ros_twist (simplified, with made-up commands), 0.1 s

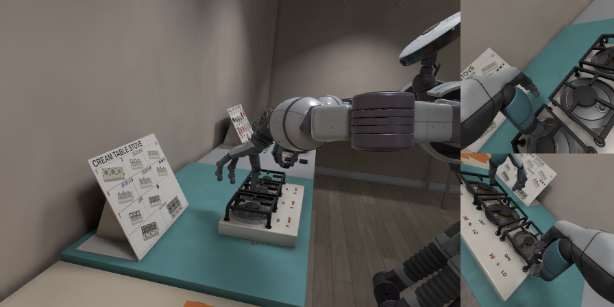R 576 -151 145, 0 -1 -100, 91 40 0, 24, tips 21 35 153, 30 81 155, 6 79 154. L 703 186 138, 0 1 -100, -93 38 0, 90, tips 22 -7 153, 29 -97 154, 6 -139 150. Base. Camera 480 1355 532, 22 -95 -24, -97 -24 8

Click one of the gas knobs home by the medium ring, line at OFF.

right_twist: {linear: {x: -0.043, y: 0.257, z: -0.002}, angular: {x: 0.00, y: 0.00, z: 0.77}}
right_gripper: {position: 0.009}
right_thumb: {thumb_x: 0.000, thumb_y: 0.000, thumb_z: 0.000}
right_index: {index_x: 0.000, index_y: 0.000, index_z: 0.000}
right_middle: {middle_x: -0.005, middle_y: 0.012, middle_z: -0.005}
left_twist: {linear: {x: 0.055, y: 0.114, z: -0.004}, angular: {x: 0.09, y: 0.00, z: -0.39}}
left_gripper: {position: 0.078}
left_thumb: {thumb_x: -0.001, thumb_y: -0.034, thumb_z: 0.001}
left_index: {index_x: 0.000, index_y: -0.016, index_z: 0.000}
left_middle: {middle_x: 0.000, middle_y: 0.000, middle_z: 0.000}
cmd_vel: {linear: {x: 0.000, y: 0.000}, angular: {z: 0.00}}
